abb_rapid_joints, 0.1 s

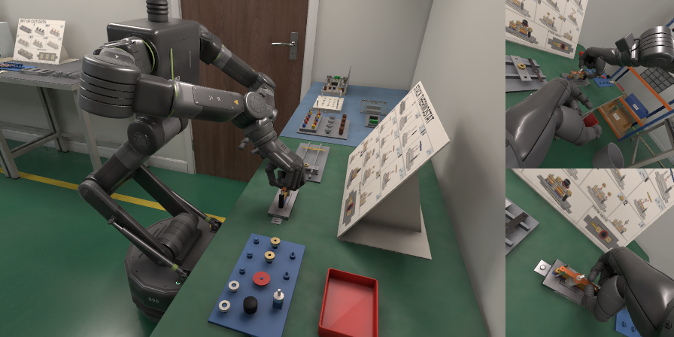R joints 104 59 -116 113 47 -61 71, 511 -297 41, 0 -13 -99, 100 -7 1, 0, tips 17 35 106, 19 55 108, 6 43 69, -10 41 61, -21 40 55. L joints 53 27 -80 105 75 -10 60, 368 -153 70, -42 -88 -21, -90 43 0, 19, tips 15 -23 125, 15 -71 125, 6 -44 74, -10 -40 66, -21 -39 60. Torso joints 252. Base. Camera 628 -962 491, -25 83 -50, 95 30 1
T_ROB_R: MoveAbsJ [104.2,58.9,-116.2,112.6,47.5,-61.4,71.3], vmax, fine, tool0;
T_ROB_R: g_MoveTo 0.0;
T_ROB_R: Set_thumb [17.2,35.2,105.8];
T_ROB_R: Set_index [18.7,54.8,107.8];
T_ROB_R: Set_middle [6.3,43.3,68.6];
T_ROB_R: Set_ring [-9.6,41.0,61.1];
T_ROB_R: Set_little [-21.3,40.5,55.4];
T_ROB_L: MoveAbsJ [52.9,27.0,-79.9,104.5,74.6,-9.6,60.1], vmax, fine, tool0;
T_ROB_L: g_MoveTo 19.4;
T_ROB_L: Set_thumb [14.7,-22.9,124.7];
T_ROB_L: Set_index [15.1,-70.8,125.3];
T_ROB_L: Set_middle [6.5,-43.8,74.4];
T_ROB_L: Set_ring [-9.7,-40.2,66.3];
T_ROB_L: Set_little [-21.5,-39.2,60.1];
Set_torso [252.1];
Set_base [0.0,0.0,0.0];

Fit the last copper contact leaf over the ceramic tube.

T_ROB_R: Set_thumb [18.2,37.2,104.8];
T_ROB_R: Set_index [18.8,53.0,106.8];
T_ROB_R: Set_middle [6.2,43.3,69.0];
T_ROB_R: Set_ring [-9.6,41.0,60.1];
T_ROB_R: Set_little [-21.3,40.1,55.6];
T_ROB_L: MoveAbsJ [52.9,27.1,-80.0,104.5,74.7,-9.6,60.0], vmax, fine, tool0;
T_ROB_L: g_MoveTo 19.8;
T_ROB_L: Set_thumb [14.5,-22.9,124.7];
T_ROB_L: Set_index [14.4,-70.9,125.4];
T_ROB_L: Set_middle [6.4,-43.8,75.1];
T_ROB_L: Set_ring [-9.7,-40.9,65.9];
T_ROB_L: Set_little [-21.3,-39.2,60.4];
Set_base [-0.1,0.1,0.0];
